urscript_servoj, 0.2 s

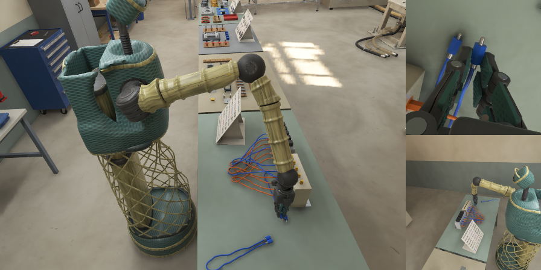R joints 110 4 -31 94 55 -30 25, 694 -538 57, -1 -7 -100, -100 1 1, 15. Torso joints 835. Base. Camera 307 -1196 1141, 4 76 -65, 99 -10 -5
servoj([1.9175, 0.0617, -0.5445, 1.6398, 0.9630, -0.5184, 0.4280])
rq_move(222)
set_torso([0.835])
set_base([0.000, 0.000, 0.0000])

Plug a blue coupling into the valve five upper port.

servoj([1.9692, 0.1141, -0.5789, 1.5971, 0.8471, -0.5720, 0.3057])
rq_move(254)
set_base([0.000, 0.000, -0.0001])
